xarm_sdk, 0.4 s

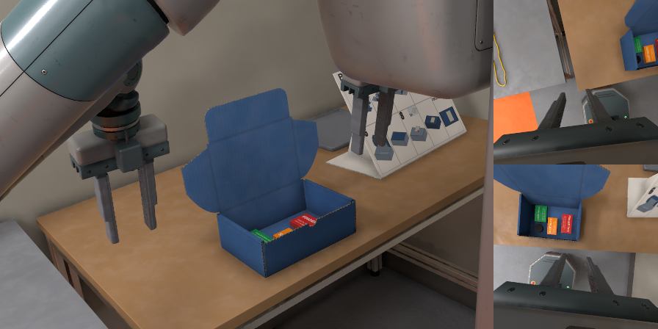R 398 -203 1007, 17 0 -98, 0 -100 0, 49. L 396 289 1013, 17 0 -98, 0 -100 0, 50. Base. Camera -343 500 1402, 80 -46 -38, -53 -84 -10
right.set_servo_cartesian([397.5, -202.8, 1006.9, 179.8, -10.0, -0.1])
right.set_gripper_position(322)
left.set_servo_cartesian([395.6, 288.7, 1013.5, -179.9, -10.0, 0.0])
left.set_gripper_position(330)
base.move(0.0, 0.0, 0.0)

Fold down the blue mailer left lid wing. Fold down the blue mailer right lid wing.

right.set_servo_cartesian([461.2, -219.9, 1016.6, 179.7, -6.5, 24.6])
right.set_gripper_position(296)
left.set_servo_cartesian([450.0, 248.7, 1021.2, -185.0, -14.5, -21.5])
left.set_gripper_position(310)
base.move(0.0, 0.2, 0.0)
